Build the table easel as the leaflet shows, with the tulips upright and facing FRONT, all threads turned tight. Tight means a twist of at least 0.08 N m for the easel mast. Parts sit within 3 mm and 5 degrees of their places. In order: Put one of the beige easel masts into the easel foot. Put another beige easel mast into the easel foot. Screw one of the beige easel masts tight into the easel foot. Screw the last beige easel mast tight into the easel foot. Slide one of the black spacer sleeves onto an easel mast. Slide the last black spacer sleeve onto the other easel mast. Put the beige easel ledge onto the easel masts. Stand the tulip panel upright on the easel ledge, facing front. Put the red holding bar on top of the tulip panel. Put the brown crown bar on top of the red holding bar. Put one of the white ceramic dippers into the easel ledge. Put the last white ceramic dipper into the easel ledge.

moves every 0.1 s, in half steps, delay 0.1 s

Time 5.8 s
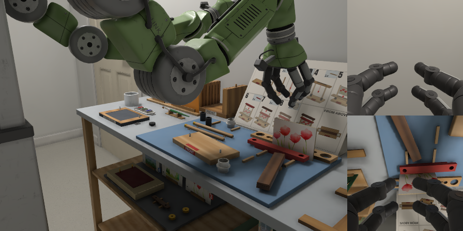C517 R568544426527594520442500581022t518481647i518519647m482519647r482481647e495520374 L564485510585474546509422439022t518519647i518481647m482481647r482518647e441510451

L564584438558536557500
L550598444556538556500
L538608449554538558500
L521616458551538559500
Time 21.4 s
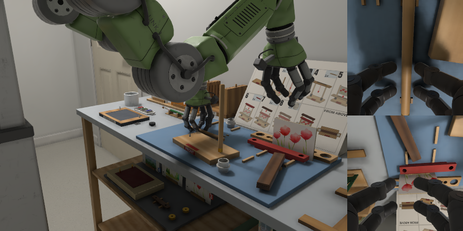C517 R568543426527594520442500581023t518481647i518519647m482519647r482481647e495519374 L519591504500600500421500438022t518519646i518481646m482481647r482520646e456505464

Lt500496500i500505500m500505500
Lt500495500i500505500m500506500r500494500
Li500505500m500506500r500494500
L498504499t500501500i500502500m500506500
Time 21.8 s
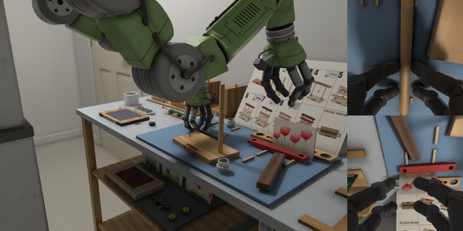C517 R568543426528594520442500581023t518481647i518519647m482519647r482481647e495519374 L519590504500600501421500438011t518514647i518486647m482486647r482518647e456505464

Li500500499m500501499r500493499
Lt500500499r500492499
Lt500499500i500499500
hold
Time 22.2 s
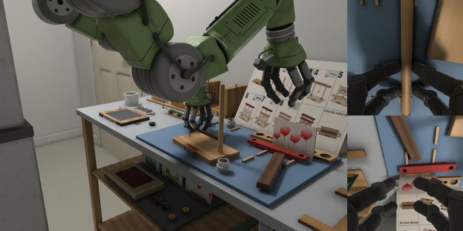C517 R568543426527594520442500581023t518481647i518519647m482519647r482481647e495519374 L518590504499600500421500438012t518515647i518487646m482487647r482518648e456505464

Lr500492499
hold
Lr500491499
hold
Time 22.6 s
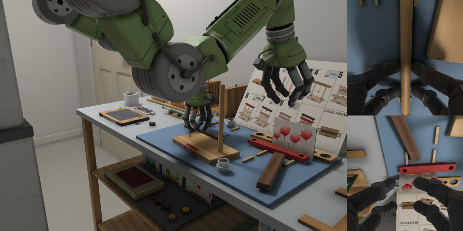C517 R568543426528594520442500581023t518481647i518519647m482519647r482481647e495519374 L518590504499600500421500438012t518515647i518486647m482487646r482517648e457505465

hold
Lr500490498
hold
hold
Lr500490498
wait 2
Lt500498499i500503499m500502499r500492497
Lt500494498i500508497m500507498r500487495
Lt500491497i500512495m500511496r500482493
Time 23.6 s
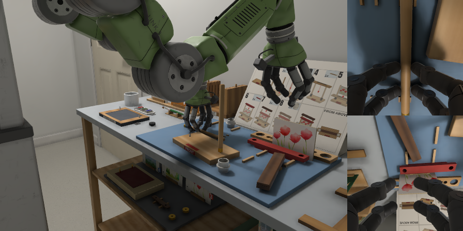C517 R568543426527594520442500581023t518481647i518519647m482519647r482481647e495519374 L518590504499600500422500438010t518514646i518487646m482488646r482514648e457505465

L500494500t500490496i500513495m500513495r500483493
L498476499m500511495
L504456501498498491500m500512495
L513444504497492480500
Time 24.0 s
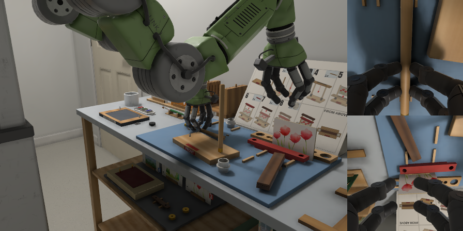C517 R568544427527594520442500581023t518481647i518519647m482519647r482481647e495519374 L519587504500600500421500438008t518512646i518488646m482489646r482513647e455504464

L521448506496486472500r500485494
L526462510493482467500
L524474509490482464500
L521480506490484464500
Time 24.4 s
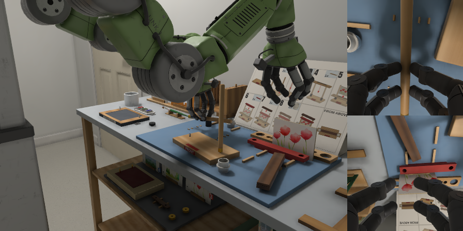C517 R568543426527594520442500581023t518481647i518519647m482519647r482481647e495519374 L525578506522598497430514430008t518512646i518488646m482489646r482513647e448505462

L515482500488484463500
L506482493488482463500
L496484486488482463500
L485486479487484465500
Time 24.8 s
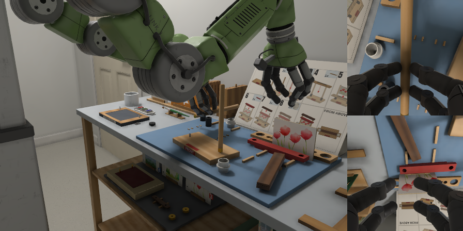C517 R568543426527594520442500581023t518481647i518519647m482519647r482481647e495519374 L528573505551586494447525419008t518512646i518488646m482489646r482513647e439509458

L478486475486486464500
L473488471484486464500
L469490470484486464500
L469492470482488463500
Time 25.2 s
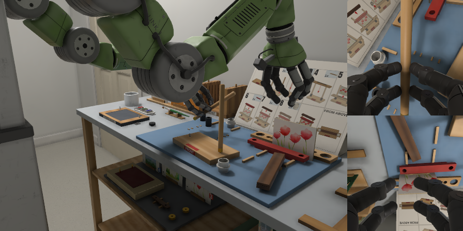C517 R568543426527594520442500581023t518481647i518519647m482519647r482481647e495519374 L523570499572569492464527411008t518512646i518488646m482489646r482513647e427512449

L470492468481490465500
L470492466481490465500
L470492466479492465500
L470492468477492464500
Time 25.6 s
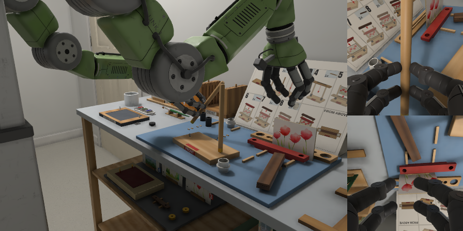C517 R568543426527594520442500581023t518481647i518519647m482519647r482481647e495519374 L518568493586550490476522406008t518512646i518488646m482489646r482513647e419515440

L470490468479494465500
L470492466479494465500m500513494r500486494
L472492467477496464500
L472492467477498464500
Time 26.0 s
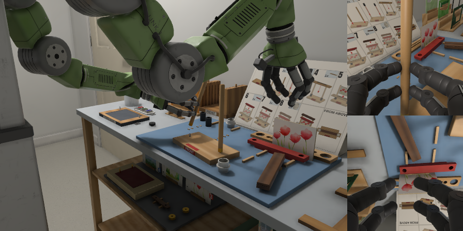C517 R568543426527594520442500581023t518481647i518519647m482519647r482481647e495519374 L512565487596524489486512402008t518512646i518488646m482489646r482513647e416517433

L475500472481500467500
L482516478485500475500
L488522486490500485500
L493518494
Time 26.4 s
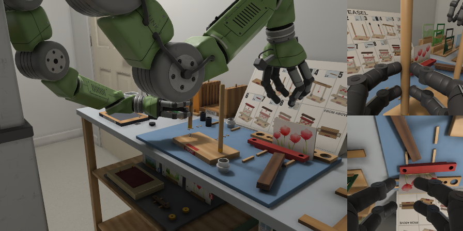C517 R568543426527594520442500581023t518481647i518519647m482519647r482481647e495519374 L508566481599502488488501401008t518512646i518488646m482489646r482513647e416520434

L497510497499500498500
hold
L499500498
hold
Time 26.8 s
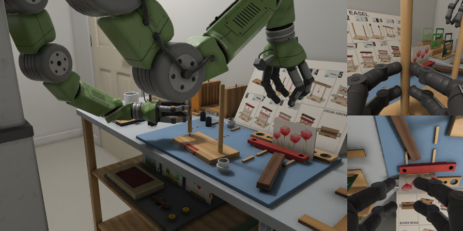C517 R568543426527594520442500581023t518481647i518519647m482519647r482481647e495519374 L507568481599500488488500401008t518512646i518488646m482489646r482513647e417521435

hold
L499504498
L499508498501500502500
L499508498
L500506500
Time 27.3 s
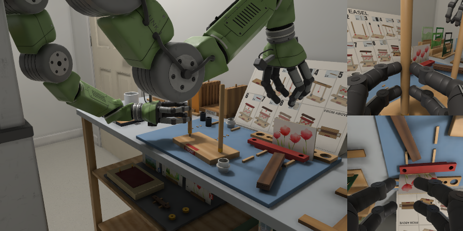C517 R568543426527594520442500581023t518481647i518519647m482519647r482481647e495519374 L508569481599501488488501401008t518512646i518488646m482489646r482513647e417521435

L498508499
L498508499
hold
hold
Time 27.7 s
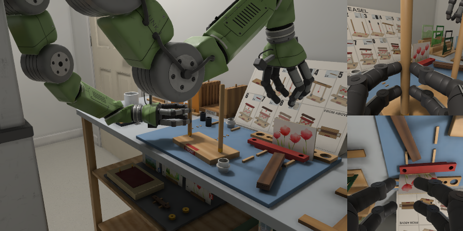C517 R568543426527594520442500581023t518481647i518519647m482519647r482481647e495519374 L508571481599501488488501401008t518512646i518488646m482489646r482513647e417521436

hold
Lt500496499i500506498m500507498r500493498
Lt500501500i500501500m500501500r500499500
Li500499500m500499500r500501500
Lt500501500i500498500m500498500r500501500
L501500498t500502499i500498499m500498499r500502499
Lt500503500i500497500m500497500r500503500
Lt500505500i500495500m500495500r500506499
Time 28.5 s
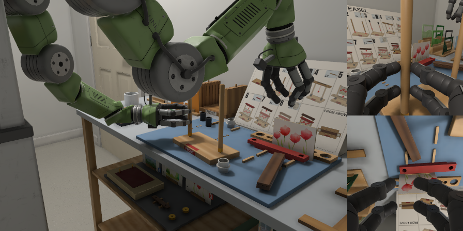C517 R568543426527594520442500581023t518481647i518519647m482519647r482481647e495519374 L508571481599501488488501401013t518515646i518486646m482486646r482515647e417521436

Lr500504499
Lm500496500
hold
hold
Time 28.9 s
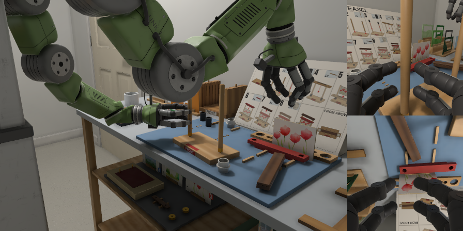C517 R568543426527594520442500581023t518481647i518519647m482519647r482481647e495519374 L508571481599501488488501401022t518519646i518481646m482481646r482520646e417521436

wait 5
L492498500
L479498500
L466498502
L455494505
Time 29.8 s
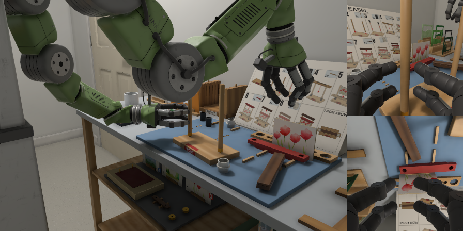C517 R568543426527594520442500581023t518481647i518519647m482519647r482481647e495519374 L504571481599501488488501401022t518519646i518481646m482481646r482520646e417521434

L459486504
L477478501
L492476500
L498482499
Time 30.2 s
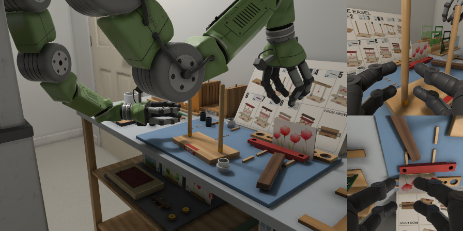C517 R568543426527594520442500581023t518481647i518519647m482519647r482481647e495519374 L498567482599501488488501401022t518519646i518481646m482481646r482520646e417520431

L500490500
hold
hold
hold
R500498500 L500498500 B499500500
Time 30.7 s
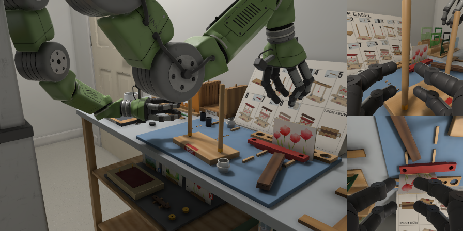C517 R568543426527594520442500581023t518481647i518519647m482519647r482481647e495519374 L498566482599501488488501401022t518519646i518481646m482481646r482520646e417519431

R505498504 L503498503 B497500500
R508500507 L508498507 B494500500
R510500509 L510500509 B492500500
R512496510 L514498510 B490500500
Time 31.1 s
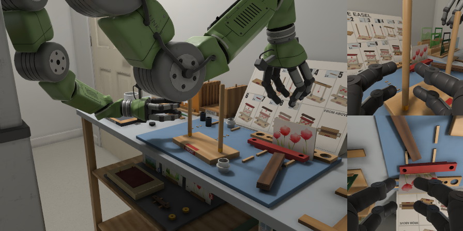C517 R569544427527594520442500581023t518481647i518519647m482519647r482481647e495518374 L499566482599501488488501401022t518519646i518481646m482481646r482520646e416520431

R515496513 L517498513 B488500500
R518498516 L518498516 B486500500
R522498517 L520498516 B485500500
R524498518501500498500 L522500517 B485500500
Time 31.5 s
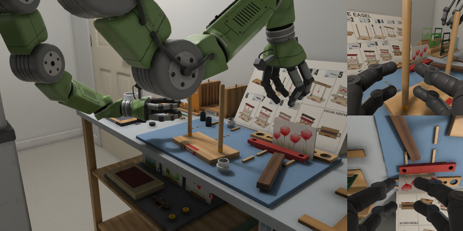C517 R568543427527594520442500581023t518481647i518519647m482519647r482481647e495517373 L498566482599501488488501401022t518519646i518481646m482481646r482520646e412521432

R522498517 L523498519 B485500500
R521498519 L523498519 B485500500
R522498517 L522500517 B485500500
R520500516 L520500516 B486500500
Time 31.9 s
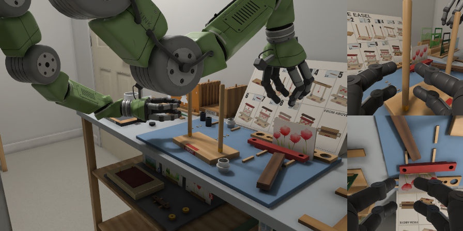C517 R568543427528594520442500581023t518481647i518519647m482519647r482481647e494516373 L499566482599501488488501401022t518519646i518481646m482481646r482520646e409521433

R519498514 L518498516 B487500500
R517498513 L515498513 B488500500
R514500510 L514498510 B490500500
R510498507 L510500507 B493500500
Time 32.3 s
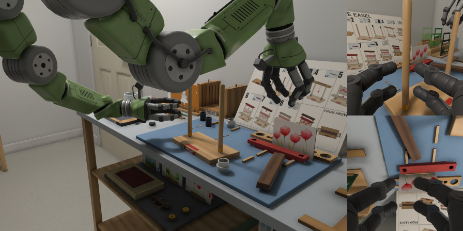C517 R568544427528594520442500581023t518481647i518519647m482519647r482481647e493514372 L498566482599501488488501401022t518519646i518481646m482481646r482520646e407521433

R507498504 L507500506 B495500500
R503500503 L503500503 B497500500
hold
hold
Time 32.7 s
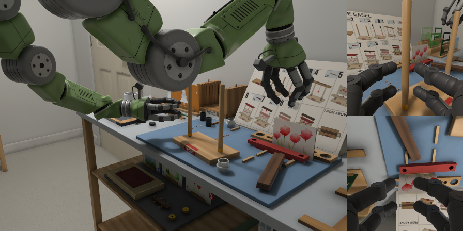C517 R568544427528594520442500581023t518481647i518519647m482519647r482481647e493514372 L498566482599501488488501401022t518519646i518481646m482481646r482520646e406521433

hold
R489494503494484498500 L498498499500500506500
R477490508489466497500 L498496501500500513500
R467486513482448497500 L494494505500500521500
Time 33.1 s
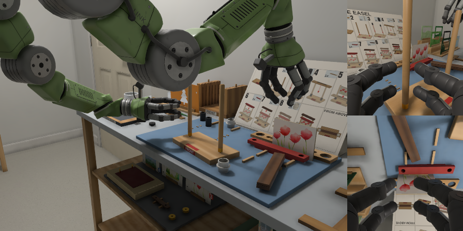C517 R565542428526595519429506570023t518481647i518519647m482519647r482481647e493514372 L498566483599507488488500401022t518519646i518481646m482481646r482520646e406521432

R459484517478436496500 L495490509498500529500
R456482520476430495500 L495490511499500533500
R456482520476428497500 L497492511500498535500
R456482520478428498500 L497492511500498535500
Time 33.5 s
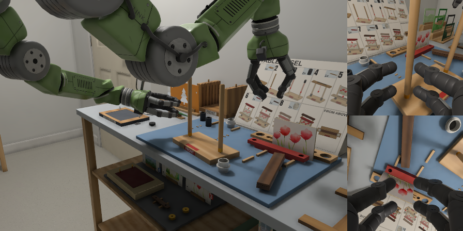C517 R557539432521597515406516530023t518481647i518519647m482519647r482481647e492512376 L497565485595528489489497401022t518519646i518481646m482481646r482520646e404517429

R457484518480428498500 L497490511500498535500
R457484518481426501500 L495490511500498535500
R457484518483426501500 L495490511500498535500
R456482520483426501500 L497490510500496535500
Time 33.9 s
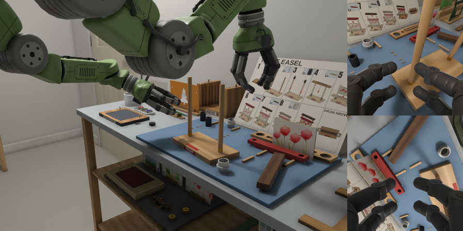C517 R547536437514598510407517467023t518481647i518519647m482519647r482481647e491509379 L496564488583555490492494400022t518519646i518481646m482481646r482520646e404513430

R456482520485426502500 L497490510499496537500
R457482518487428502500 L497488510501496538500
R457484518486426504500 L499484510502496536500
R457484518488426505500 L497482510500496535500
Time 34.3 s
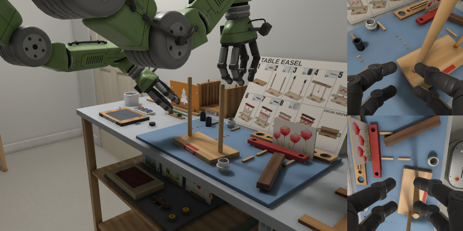C517 R538533441509599506434510425023t518481647i518519647m482519647r482481647e490505383 L495562490568573493497493400022t518519646i518481646m482481646r482520646e407509433

R457482518490426505500 L497478510500494535500
R454482520490426505500 L500470508500494535500
R457486518492428506500 L498464506500494535500
R467504513494444507500 L500448506500492535500
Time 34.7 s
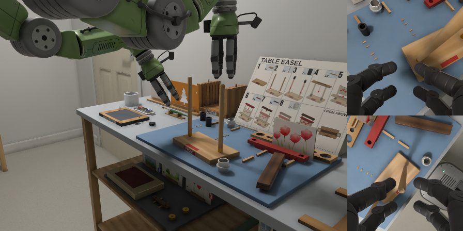C517 R528529445502600501489501401023t518481647i518519647m482519647r482481647e488497385 L494556493544590495504493400022t518519646i518481646m482481646r482520646e413504439

R477520508496462505500 L501432504500492535500
R489524503499480502500 L501414502499492531500
R496516499 L503402497498490529500e546454528
L511400484500488529500e553460526
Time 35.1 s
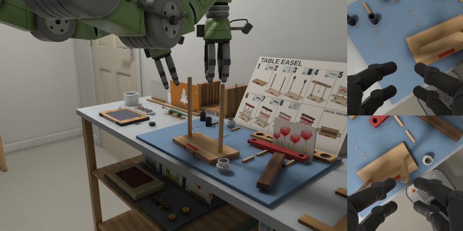C517 R526534446500600500502500400023t518481647i518519647m482519647r482481647e487499386 L495537493523597498513495401022t518519646i518481646m482481646r482520646e422494445

R499500498 L523410471500486529500e560458522
L543444448500486527500e564458511
R499500498 L555480433501488525500
L544514442501492519500
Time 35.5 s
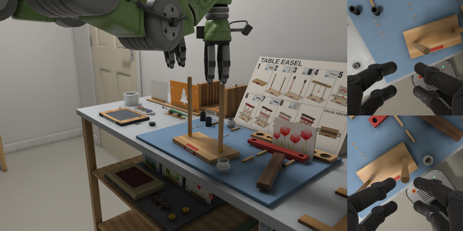C517 R526534446500600500501500400023t518481647i518519647m482519647r482481647e487499385 L503528483503600500523499403022t518519646i518481646m482481646r482520646e434485446

L527532464501496511500
L510530482
L500516494
L496508499
